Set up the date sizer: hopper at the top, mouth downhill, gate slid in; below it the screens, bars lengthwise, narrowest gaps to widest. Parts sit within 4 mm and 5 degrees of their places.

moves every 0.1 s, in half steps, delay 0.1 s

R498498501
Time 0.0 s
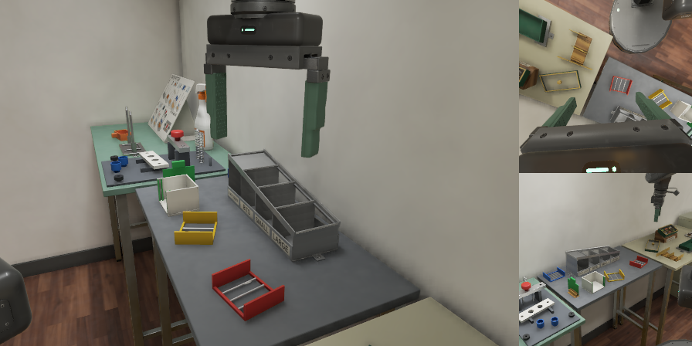C520 R501528348500600500418500557110e424418347

B504502495
B515508483
B530515468
B542521455
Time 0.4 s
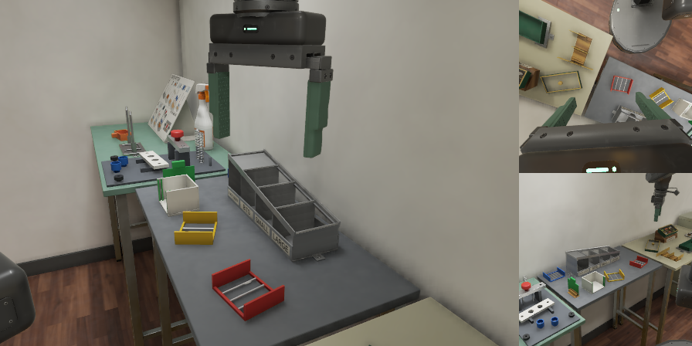C520 R503528349500600500421500561110e426418352

B548524448
B547524448
R499500498 B541520455
B529515468
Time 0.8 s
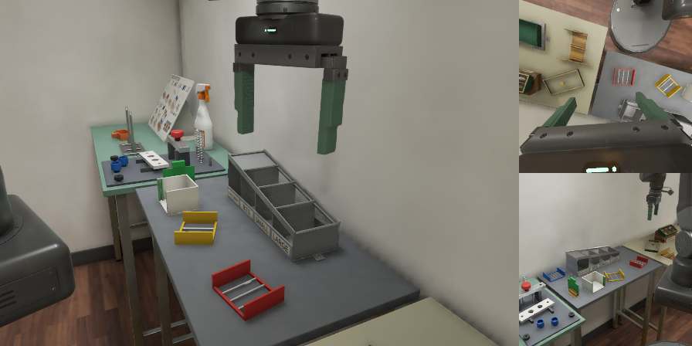C520 R509528353500600500431500572110e433418367

B515508483
hold
hold
hold
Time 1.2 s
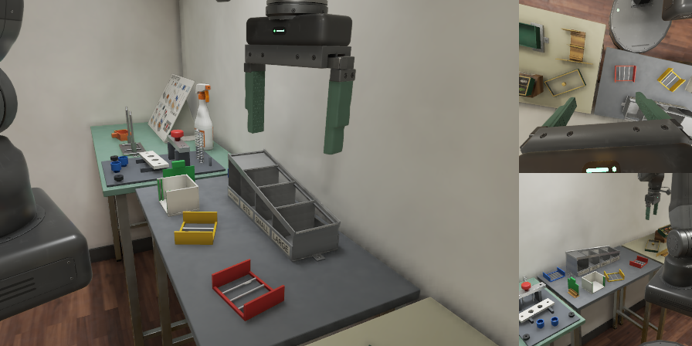C520 R510528353500600500433500574110e434418369

hold
hold
hold
hold
R487506518500500500460
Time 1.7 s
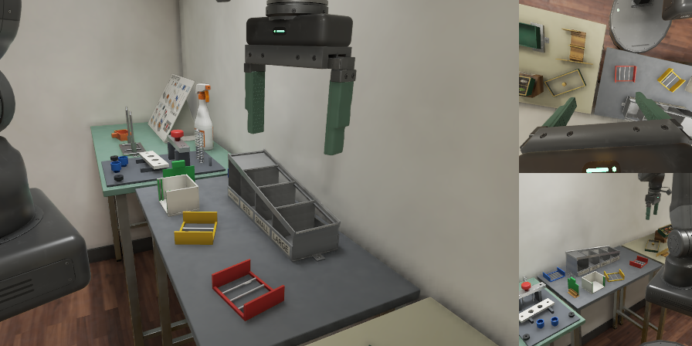C520 R510528353500600500433500574110e434418369

R474514539500502500460
R461524563500502500460
R450530580500504500500
R444536594500506500500
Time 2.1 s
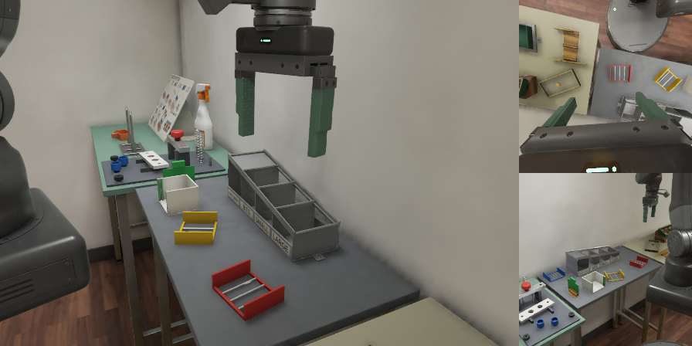C520 R504532363500600500434500575100e431417373

R440538599500506500460
R438540600501508499466
R438540600501508499500
R440540601501508501500
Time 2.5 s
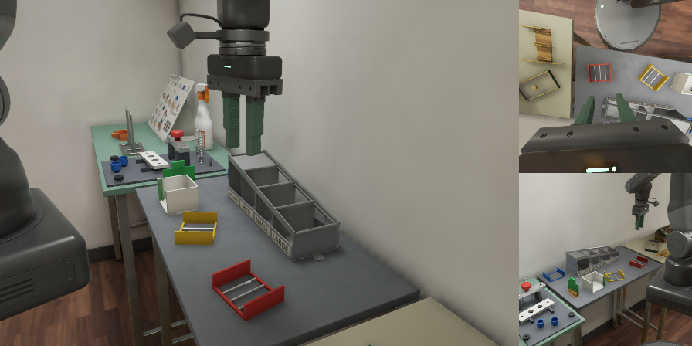C520 R492540384501600499438501578036e426416380

R440542601501508501500
R440542601501508501500
R440540601503510500500
R440540601501510499500
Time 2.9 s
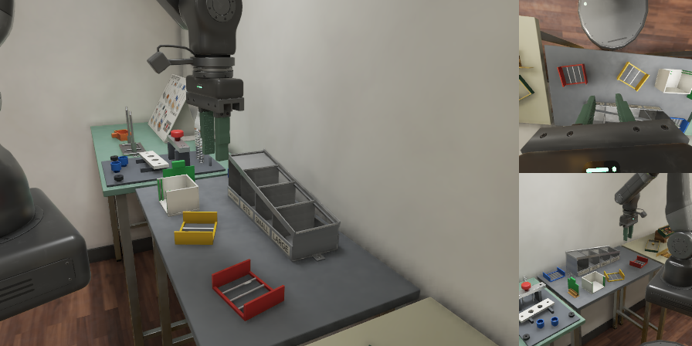C520 R479549405500600499443501582036e426417390

R438542600500508500500
R440542601501508501500
R441542600503508500500
R441544600503508500500
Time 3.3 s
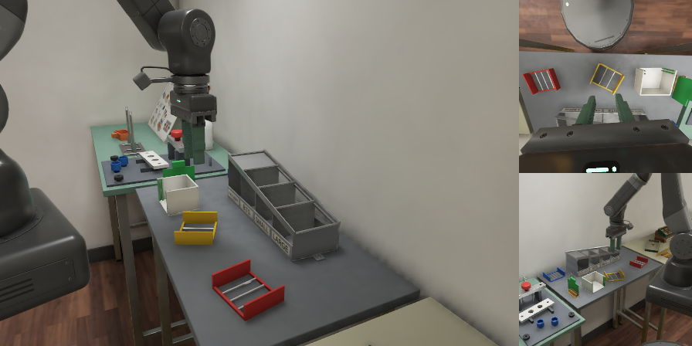C520 R466558427500600499448501586036e425421404

R440544601501506501500
R443544601501506501500
R443544599503506500500
R447542592
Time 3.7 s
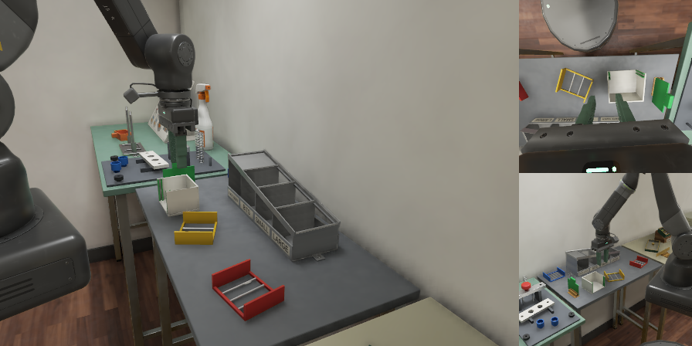C520 R454568448500600499453501588036e421428421

R454538579
R467530558
R479522535
R490510515
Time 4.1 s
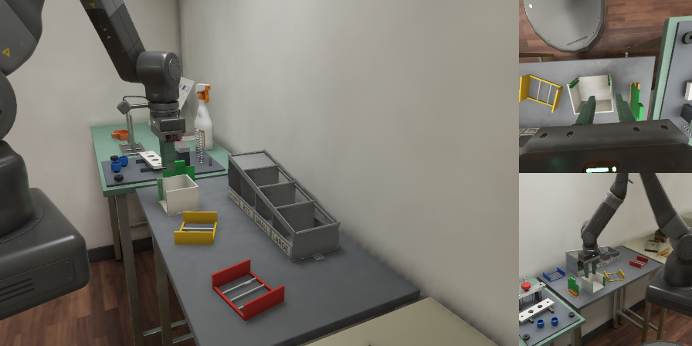C520 R445576463501600500453500588036e418434432

hold
R501498499
hold
hold
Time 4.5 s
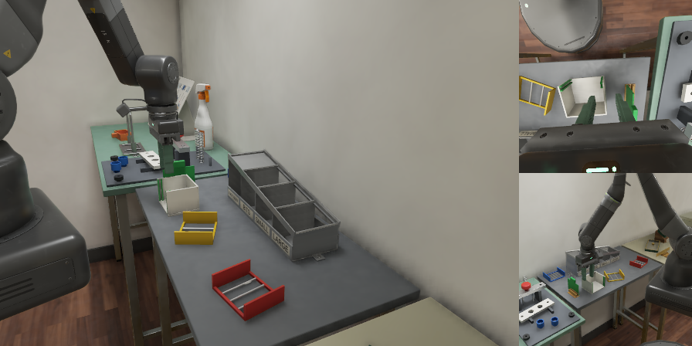C520 R444576464500600500453500588036e418435433

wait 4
R499498496
hold
R500498497
hold
hold
R501514499
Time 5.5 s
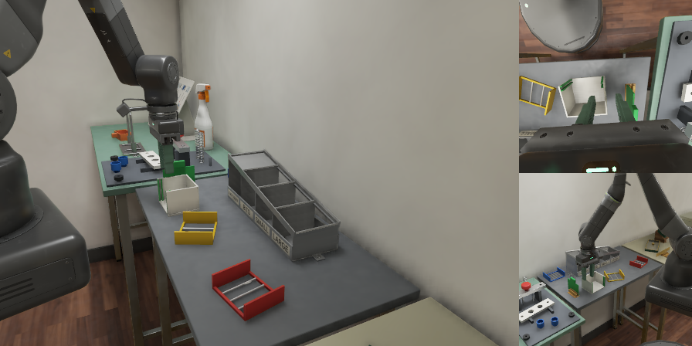C520 R444576464500600500453500588036e418435433

R503532497499502501500
R503542497
R500544497
R500536497
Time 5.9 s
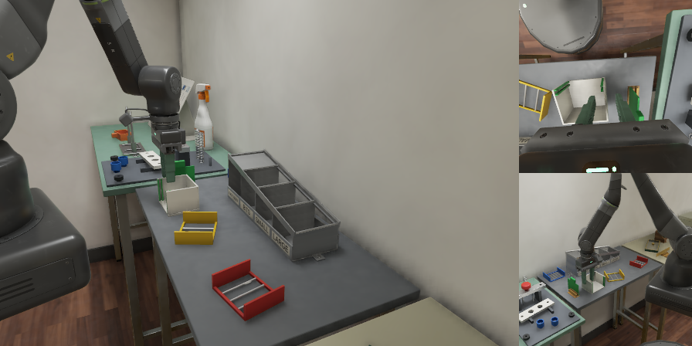C520 R445585464500600499454500589036e420440439

R500528497
R500514497
hold
hold
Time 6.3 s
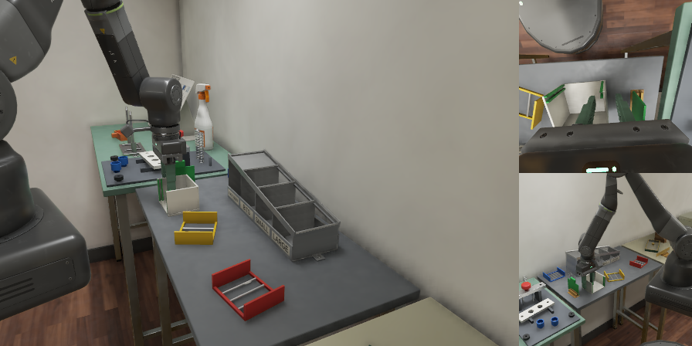C520 R445588464500600500454500589036e421443442

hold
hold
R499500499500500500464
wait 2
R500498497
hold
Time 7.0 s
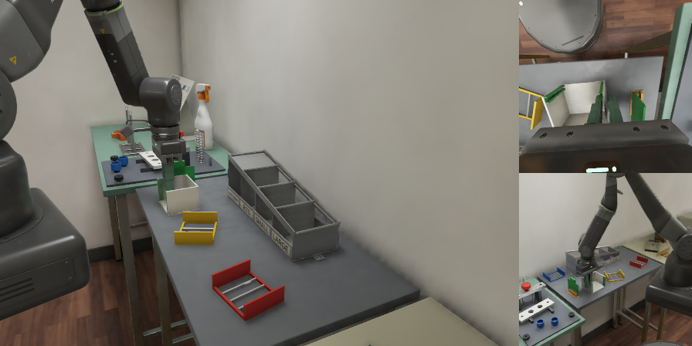C520 R445589464500600499454500589003e421443442

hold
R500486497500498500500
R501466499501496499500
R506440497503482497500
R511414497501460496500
